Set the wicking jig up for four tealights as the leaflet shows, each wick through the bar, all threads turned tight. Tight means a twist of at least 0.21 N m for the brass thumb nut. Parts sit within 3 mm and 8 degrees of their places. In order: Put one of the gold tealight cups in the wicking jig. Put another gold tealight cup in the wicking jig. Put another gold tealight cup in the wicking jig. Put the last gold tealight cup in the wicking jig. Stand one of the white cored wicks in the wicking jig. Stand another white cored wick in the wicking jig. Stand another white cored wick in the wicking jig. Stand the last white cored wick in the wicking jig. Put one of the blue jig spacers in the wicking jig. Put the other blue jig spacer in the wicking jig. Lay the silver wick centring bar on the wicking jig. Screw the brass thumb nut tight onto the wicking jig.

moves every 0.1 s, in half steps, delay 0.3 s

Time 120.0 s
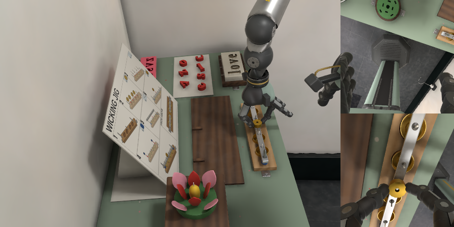C539 R546687457502600501595498531021t500480644i523599632m500518646r477598634e583567498 L567617373500600500480500598126t500576645i523426647m500426647r477426647e591533300

R502496499503572501500i500493505r500495503
R502496499501560502500
R502496499501534502500i500494503r500496502
Rr500494503
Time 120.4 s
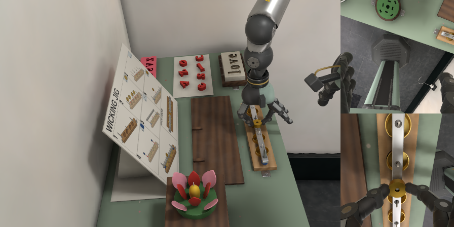C539 R546687457502600501600498499020t500480644i523592638m500518646r477590639e584568499 L567617373500600500480500598126t500576645i523426647m500426647r477426647e591533300

hold
Ri500494503r500494503
Ri500494503r500495503
hold
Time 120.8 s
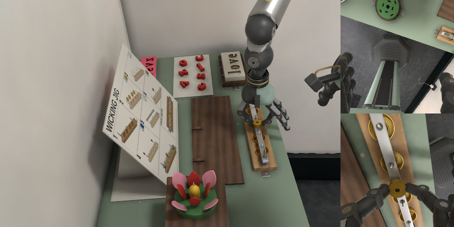C539 R546687457502600501598498479021t500480644i523585642m500518646r477585642e584570500 L567617373500600500480500598126t500576645i523426647m500426647r477426647e591533300

hold
hold
hold
R503496498500512500500
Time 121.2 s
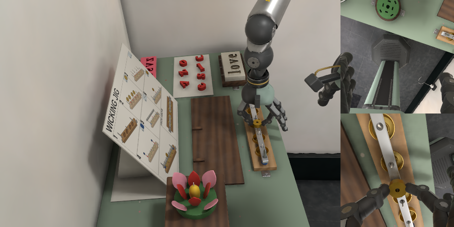C539 R546687457502600501598498479021t500480644i523579644m500518646r477580645e584570500 L567617373500600500480500598126t500576645i523426647m500426647r477426647e591533300

R503496498500524500500
R502496499500524500500
R502496499501518502500
R503496498501512502500
hold
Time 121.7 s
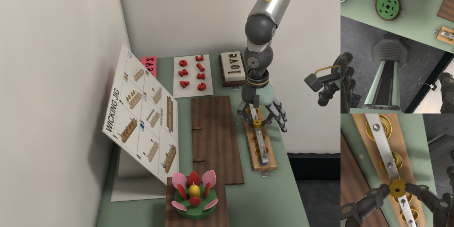C539 R546687457502600501596498471021t500480644i523579645m500518646r477579645e584570500 L567617373500600500480500598126t500576645i523426647m500426647r477426647e591533300

hold
hold
hold
hold
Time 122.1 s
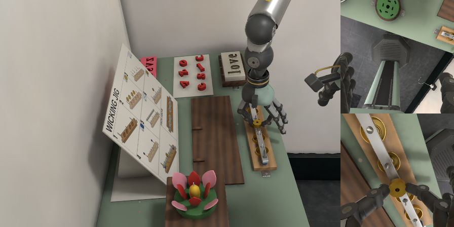C539 R546687457502600501593498464021t500480644i523579645m500519646r477579645e584571500 L567617373500600500480500598126t500576645i523426647m500426647r477426647e591533300

R504496500
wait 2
Rt500513495m500479492
R504494500t500501500m500499500
Rt500499500m500501500
hold
Rt500500499m500500499
Rt500500499m500501499
R502494499t500497500m500504500
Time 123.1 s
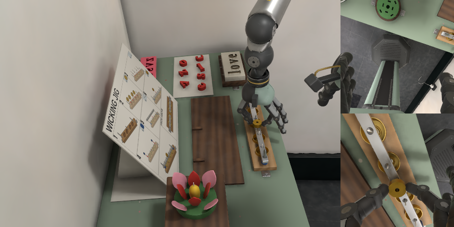C539 R546687457502600501593499464024t500478645i523579645m500520647r477579645e585570500 L567617373500600500480500598126t500576645i523426647m500426647r477426647e591533300

R502486499t500497499
R503470498m500502500
R504454500t500499500i500511494m500502500r500511494
R509452509500494500500t500499501i500516491r500517490
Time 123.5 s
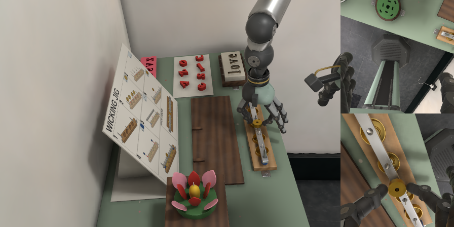C539 R546686457502600501593499463029t500476644i523579645m500522646r477579645e585570500 L567617373500600500481500598126t500576645i523426647m500426647r477426647e591533300

R514456517500486500500t500499501i500516490r500516489
R524448530500480500500t500499501i500513491r500513491
R529434539500474500500i500509493r500508494e569454500
R532428541499470498500i500506495r500507495e573442491
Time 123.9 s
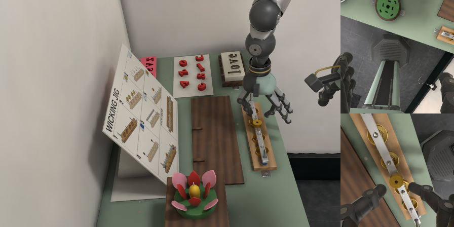C539 R547677458502600500594499466033t500474644i523590639m500525646r477591639e590567501 L567617373500600500481500598126t500576645i523426647m500426647r477426647e591533300

R531428540499470498500i500503497e572444485
R527442531499476498500
R519458521500482500500i500504497
R510476510i500503498r500501499
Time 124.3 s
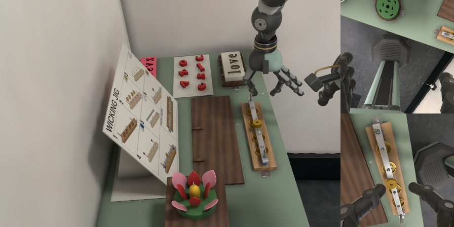C539 R553664466502600500599498486034t500473645i523601631m500525646r477601631e605558502 L568617373500600500480500598126t500576645i523426647m500426647r477426647e591533300

Ri500503497
hold
R502500499i500501499
Ri500503497
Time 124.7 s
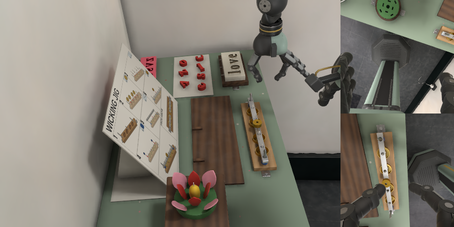C539 R556656470502600500600498497034t500473645i523602630m500525646r477602629e615552500 L568617373500600500480500598126t500576645i523426647m500426647r477426647e591533300

hold
hold
hold
hold
hold
